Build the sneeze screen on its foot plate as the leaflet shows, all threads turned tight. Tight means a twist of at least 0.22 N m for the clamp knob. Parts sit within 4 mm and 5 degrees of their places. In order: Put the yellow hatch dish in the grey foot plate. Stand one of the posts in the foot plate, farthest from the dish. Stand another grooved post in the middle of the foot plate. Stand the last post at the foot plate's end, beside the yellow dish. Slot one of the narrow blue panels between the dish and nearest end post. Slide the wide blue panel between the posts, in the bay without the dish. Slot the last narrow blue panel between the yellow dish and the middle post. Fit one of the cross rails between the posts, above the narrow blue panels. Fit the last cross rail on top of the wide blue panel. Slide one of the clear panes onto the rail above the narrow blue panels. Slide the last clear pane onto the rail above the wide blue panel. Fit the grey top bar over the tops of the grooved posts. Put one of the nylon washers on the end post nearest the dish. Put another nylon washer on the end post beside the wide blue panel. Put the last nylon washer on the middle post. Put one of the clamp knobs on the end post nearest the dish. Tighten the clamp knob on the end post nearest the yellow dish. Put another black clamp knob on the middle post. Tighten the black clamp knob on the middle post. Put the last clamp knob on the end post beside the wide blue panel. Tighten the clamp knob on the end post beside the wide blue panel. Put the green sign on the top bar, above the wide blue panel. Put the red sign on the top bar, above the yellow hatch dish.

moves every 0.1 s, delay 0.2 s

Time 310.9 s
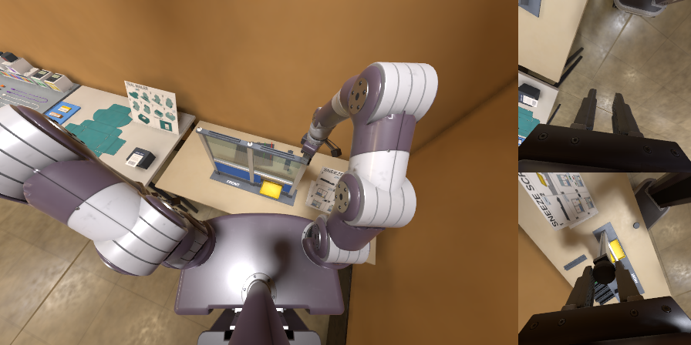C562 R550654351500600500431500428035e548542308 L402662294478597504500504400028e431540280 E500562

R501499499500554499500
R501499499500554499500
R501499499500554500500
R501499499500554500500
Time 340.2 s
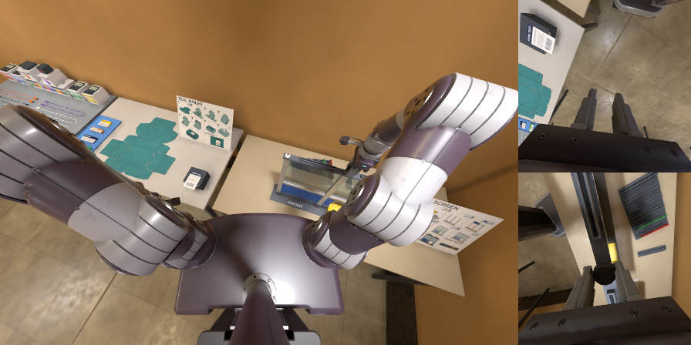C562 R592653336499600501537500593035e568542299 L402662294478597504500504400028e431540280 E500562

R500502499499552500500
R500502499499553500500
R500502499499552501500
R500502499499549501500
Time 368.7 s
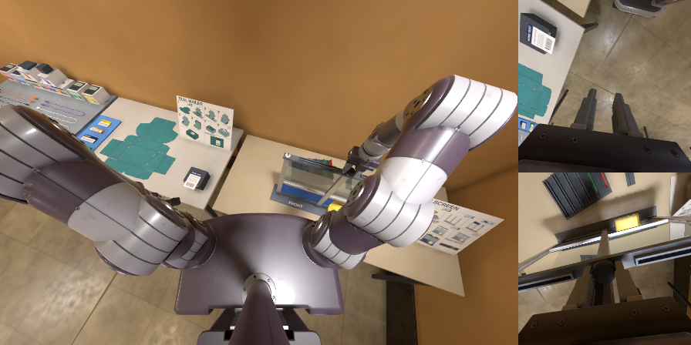C562 R592655335499600500592501460035e569543299 L402662294478597504500504400028e431540280 E500562

hold
R500499499
R500494499
R500485499
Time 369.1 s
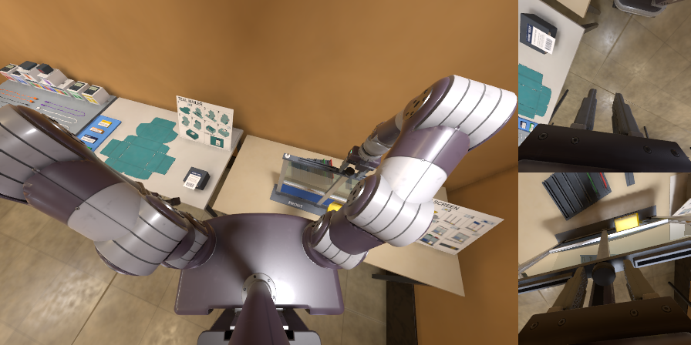C562 R592655336499600500591501460060e568543299 L402662294477597504500504400028e431540280 E500562

R499478497500498500506
R496474495501495500500
R493477491502491501500
R491484488503487502500
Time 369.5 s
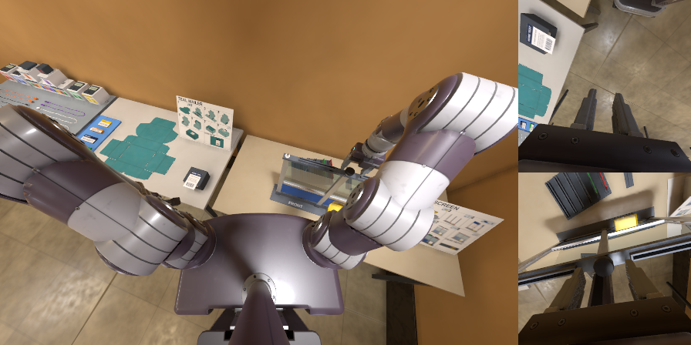C562 R592648335499600500592501462066e566541296 L402662294477597504500504400028e431540280 E500562

R490490486504484503500
R490494486504482504500
R490497487503481504500
R490499489503481503500
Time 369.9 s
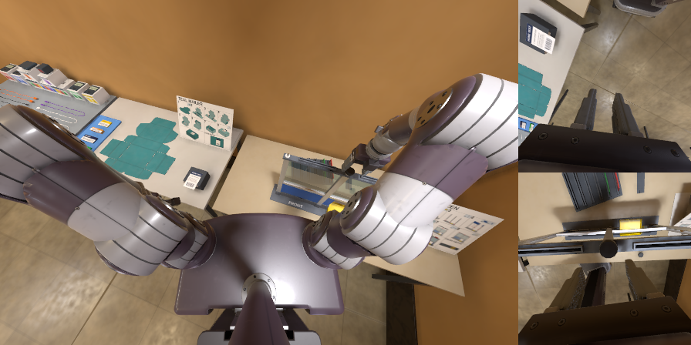C562 R588641330496600505598505482066e562536288 L402662294477597504500504400028e431540280 E500562

R491500490503482503500
R491501490503482504500
R492503491503481504500
R493503492504481504500
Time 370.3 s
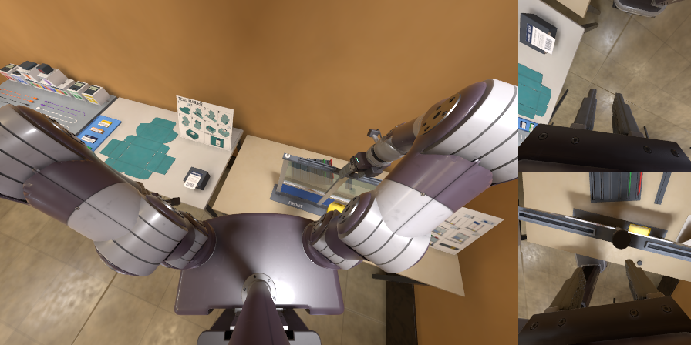C562 R584641325489599508599510510066e560534283 L402662294477597504500504400028e431540280 E500562

R494504492504482503500
R495505492504482503500
R495505493504482503500
R496506493505482502500
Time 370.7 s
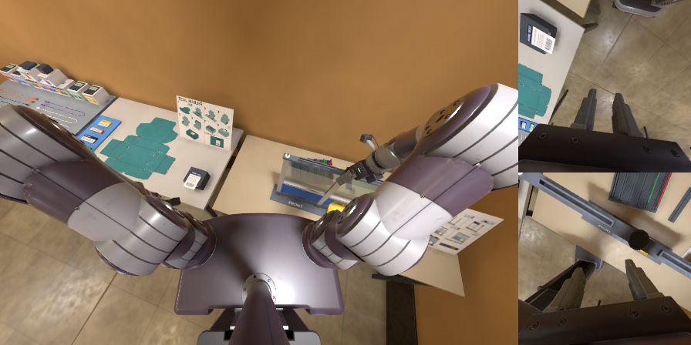C562 R581643322482598510591513538066e561535282 L402662294478597504500504400028e431540280 E500562

R498507493505482502500
R499508493505481502500
R500510494506482501500
R502511494506482500500
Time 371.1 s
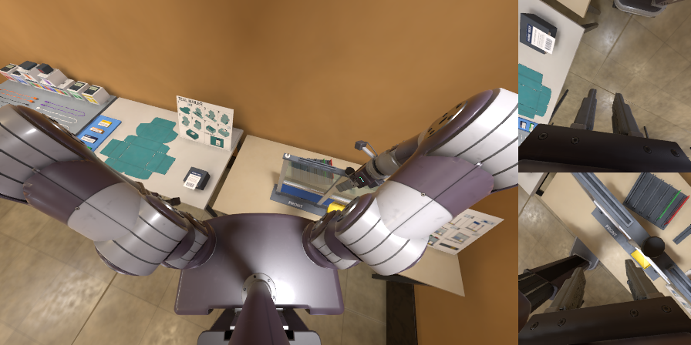C562 R579646319476596511577512563066e563536282 L402662294478597504500504400028e431540280 E500562

R503513493506482500500
R505515493506482500500
R507516494506482499500
R508518493506482498500
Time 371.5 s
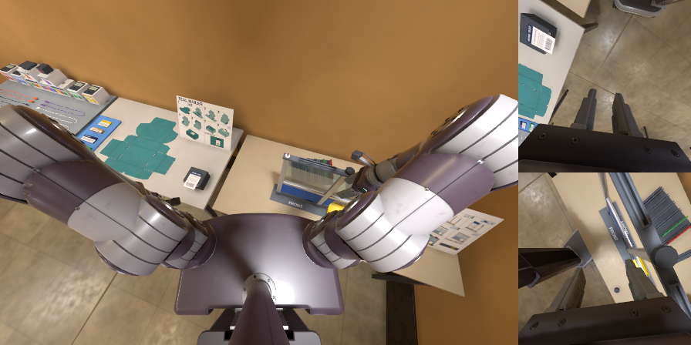C562 R580652316472595512556506583066e567539283 L402662294478597504500504400028e431540280 E500562

R509521493506482497500
R511523492505482497500
R512524492505482497500
R512525492505482496500
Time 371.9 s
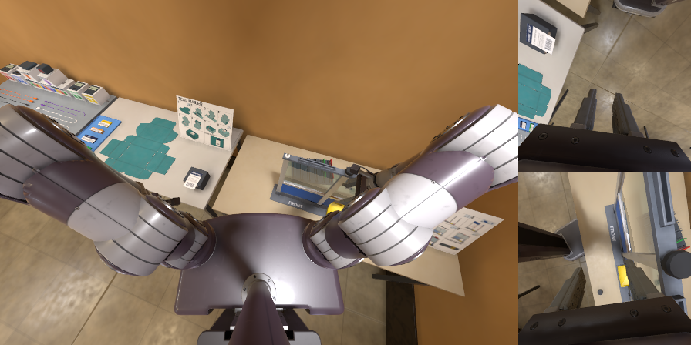C562 R584661313471595513531497595066e573545285 L402662294478597504500504400028e431540280 E500562

R509520493504487497500
R504509496502494498500
R501501499
hold
